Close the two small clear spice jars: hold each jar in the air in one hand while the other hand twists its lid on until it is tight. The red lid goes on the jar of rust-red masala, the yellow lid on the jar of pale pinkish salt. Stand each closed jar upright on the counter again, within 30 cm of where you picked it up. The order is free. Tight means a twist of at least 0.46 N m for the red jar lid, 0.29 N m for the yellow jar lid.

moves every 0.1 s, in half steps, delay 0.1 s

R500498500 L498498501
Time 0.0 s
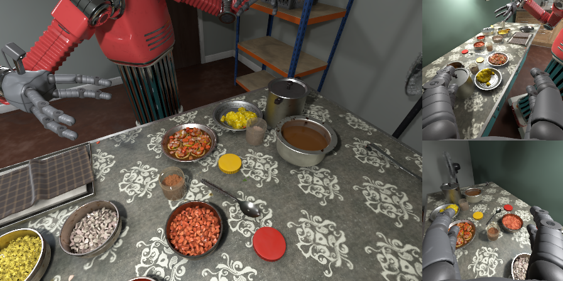C545 R434564341594532491492495400126t518426647i518574647m482574647r482426647e339586405 L540554482456542421416512553126t518574647i518426647m482426647r482574647e519576577

R511506506503502501500t500504500i500496500m500496500r500504500 L495502498500498500500t500496500i500504500m500504500r500496500
R528518517505502502500t500507500i500493500m500493500r500507500 L491508493498496501500t500493500i500508500m500508500r500492500
R553534530510504504500t500510500i500491500m500491500r500509500 L484516487496492501500t500490500i500510500m500510500r500490500
R577550540516508507500t500510500i500490500m500490500r500510500 L476526484494488502500t500490500i500510500m500510500r500490500
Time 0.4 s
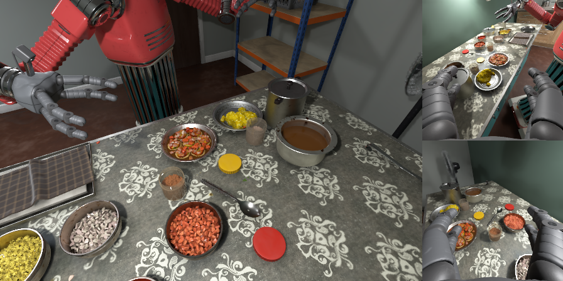C545 R436566342594533491491497400123t518430647i518569647m482569647r482431647e339586406 L539555481457541420415512552123t518570647i518431647m482431647r482569647e518577578

R590558548519510510500t500508500i500490500m500490500r500510500 L468534479493484503500t500492500i500510500m500510500r500490500
R594558552519510510500t500506500i500491500m500491500r500509500 L462540474491482504500t500494500i500510500m500510500r500490500
R595556554518512512500t500505500i500496500m500496500r500504500 L460544471491480506500t500495500i500510500m500510500r500490500
R595556554518512512500t500501500i500500499m500500499r500500499 L459544469490480506500t500494500i500504500m500504500r500496500
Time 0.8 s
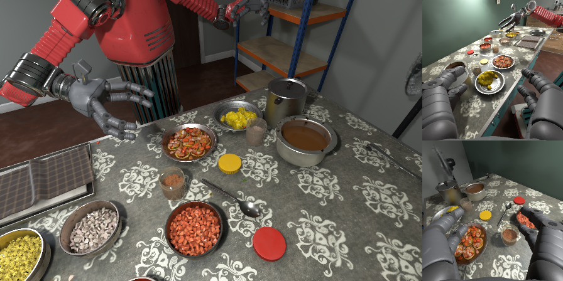C545 R456579353591541489484509402097t518443647i518556647m482556647r482444647e340586403 L532563476466535413409513540096t518557647i518445647m482445647r482555647e512585581

R600552555517514515500t500505501i500484500m500484500r500516500 L458546470488482507500t500495500i500500499m500500499r500500499
R600550557517514517500t500497500i500499500m500499500r500501500 L458546470488482507500t500494501i500515500m500515500r500485500
R598546555516516519500t500500499i500502500m500502500r500498500 L460546471488482507500t500503500i500501500m500501500r500499500
R595540554515516522500t500501499e603510420 L462542470488484507500t500501499i500499500m500499500r500501500
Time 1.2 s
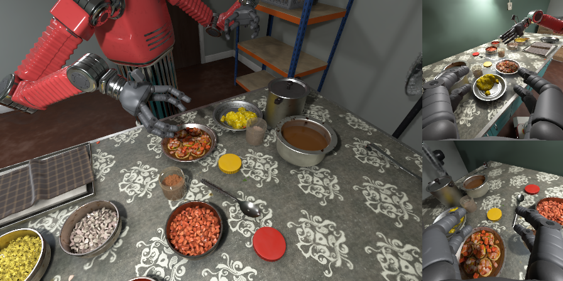C545 R476591364584552487473519406090t518444647i518550647m482550647r482450647e348585391 L524572469477527407404510527080t518551647i518455647m482455647r482545647e502595585

R587532549513516521500e607496418 L465538473487486505500t500498499
R571522538510514520500t500501500e596478423 L472530479489490504500t500497500
R558518533507512519500 L474526484491492506500t500498500
R553512530507512517500 L477522486493492505500
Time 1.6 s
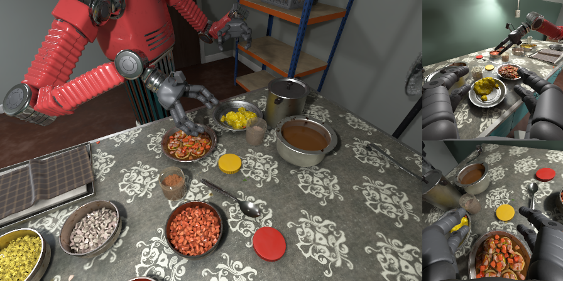C545 R491597372576563483462522410092t518446647i518554647m482554647r482446647e369584375 L518579464484519403402509518084t518550647i518450647m482450647r482549647e491604585

R551512531507512517500e596490461 L479524485493492505500
R548510528505512517500 L483520485493494503500
R545508527503510518500 L482516488493494503500
R546506529505510517500 L482516488494494502500
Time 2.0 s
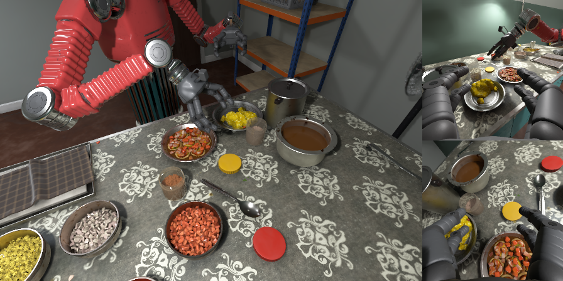C545 R503601378564574479450519416092t518446647i518554647m482554647r482446647e389583367 L514584461489513401401506512083t518550647i518450647m482450647r482550647e484609584

R546504529505510517500 L483516490495494504500
R557506533504514520500 L481518486493494503500
R571508543502518527500 L479522485491494504500
R580510548501522530500 L479524485491494506500
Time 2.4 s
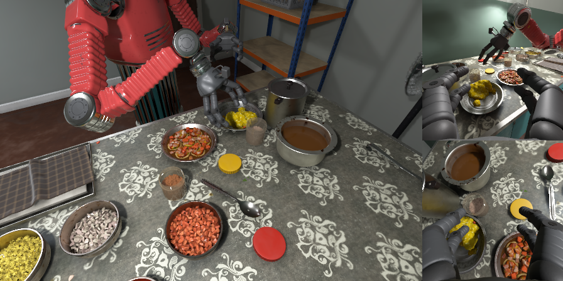C545 R513603385551582476440514421092t518446647i518554647m482554647r482446647e411589370 L510588458493508401400504507083t518550647i518450647m482450647r482550647e478612583

R581516547501522530500e647490549 L479524485491494506500
R575524537500520526500e617470535 L480522487491494504500
R550528517500512515500e567466512 L482516488493494503500
R526530500500506506500e522476495 L485510491494496502500
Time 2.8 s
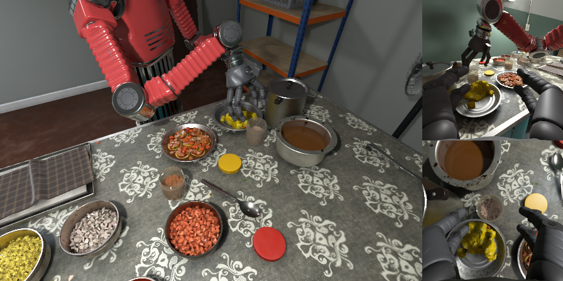C545 R529608393529591470428500431092t518446647i518554647m482554647r482446647e441587379 L507593455497502400400501503083t518550647i518450647m482450647r482550647e470616582

R507522495e498488490 L491504495
hold
hold
hold
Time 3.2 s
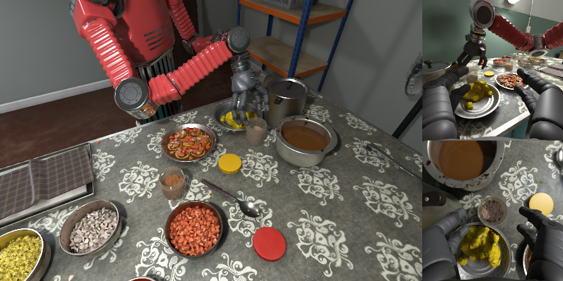C545 R531611392528591470427500432092t518446647i518554647m482554647r482446647e444584378 L506594454499500400400501501083t518550647i518450647m482450647r482550647e467617581

hold
hold
R497496499 L498496501
R497494499
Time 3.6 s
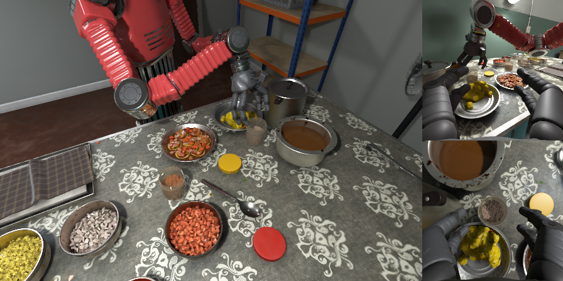C545 R531611392528591470427500432092t518446647i518554647m482554647r482446647e444584378 L506594454499500400400500501083t518550647i518450647m482450647r482550647e467617581

hold
hold
hold
R503514497t500504500i500497500m500497500r500503500e497494493
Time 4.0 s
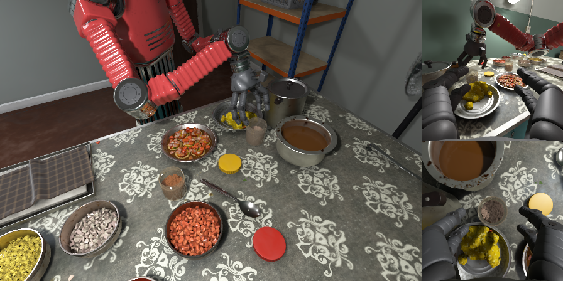C545 R531611392528591470427500432092t518446647i518554647m482554647r482446647e444584378 L506594454499500400400500501083t518550647i518450647m482450647r482550647e467617581

R506532493t500507500i500494500m500494500r500506500e495488487
R508544488t500510500i500491500m500491500r500509500e492486486
R511542489t500509500i500489500m500489500r500511500e496488489
R509534490t500506500i500489500m500489500r500511500e497494493
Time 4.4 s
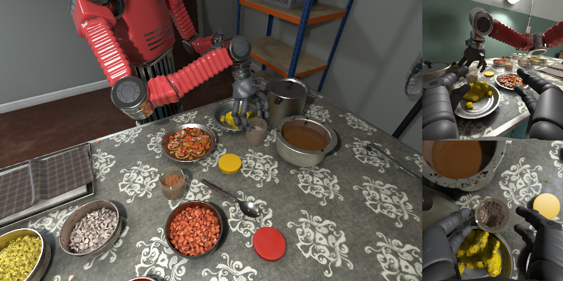C545 R532618390528591470427500432076t518455647i518547647m482547647r482453647e443582376 L506594454499500400400501501083t518550647i518450647m482450647r482550647e467617581

R506524493t500504500i500488500m500488500r500512500
R503510497t500504500i500488500m500488500r500512500 L498496501
Rt500507500i500490500m500490500r500510500
R498498501t500509500i500501500m500499500r500500499
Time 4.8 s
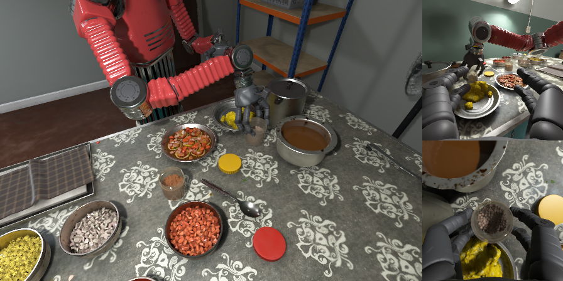C545 R534623389528591470427500432059t518460647i518535647m482535647r482465647e442581375 L506594454499500400400500501083t518550647i518450647m482450647r482550647e467618581

R498494501500498500500t500506500r500500499
R498476501501494502500t500512497i500478494m500479494r500521495
R500448500501490502500t500524492i500458484m500459484r500538486
R499412498501482502500t500534486i500447473m500448473r500549476
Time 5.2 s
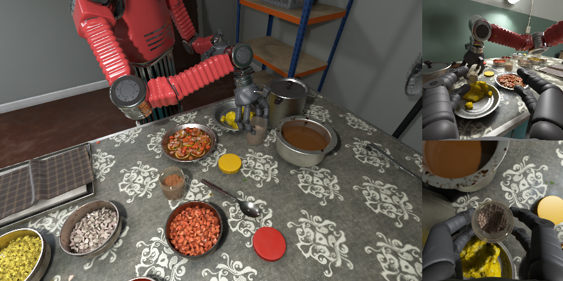C545 R534620389528592471429500430052t519466646i518534646m482533646r482467646e442581375 L506594454499500400400500501083t518550647i518450647m482450647r482550647e467618581

R496390501501476504500t500534487i500450475m500450475
R492380507501472504500i500451476m500452476
R486382519501468504500
R470394538501464504500e500438474
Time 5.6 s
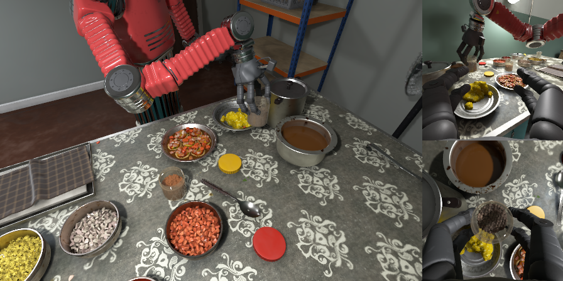C545 R533602390530592476440499420049t519467646i518532646m482531646r482467646e444572371 L505594454499500400400500501083t518550647i518450647m482450647r482550647e467618581

R455410559503460503500e492432469
R443442577503460503500e485450474
R434470589503460501500e483464479 L497498497
R430494595503462501500e487480488 L500498483
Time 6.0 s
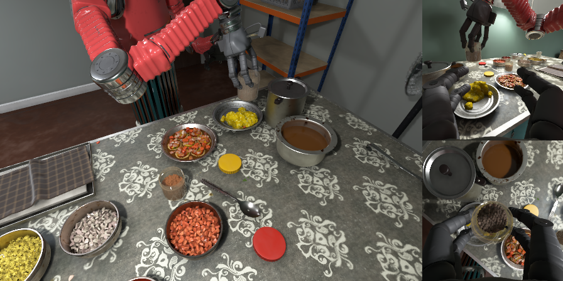C545 R524583403534593487466499406049t519467646i518532646m482531646r482467646e443560366 L505594454499500400400501501083t518550647i518450647m482450647r482550647e467617581

R429504596502466499500 L498498464
R436510588502470499500 L497496439
R443510579502474499500 L496496422
R459506558500480500500 L498498421e507510422
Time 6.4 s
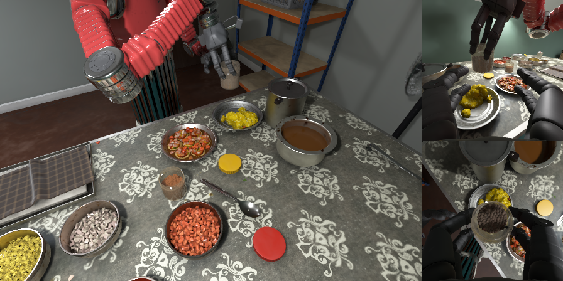C545 R510584422537593496490500401049t519467646i518532646m482531646r482467646e441559364 L505594445498500400400500502083t518550647i518450647m482450647r482550647e468619574

R471504540500486500500 L498498432e503506432
R485500521 L499496449e503504449
L499498466
R498496501 L500498483
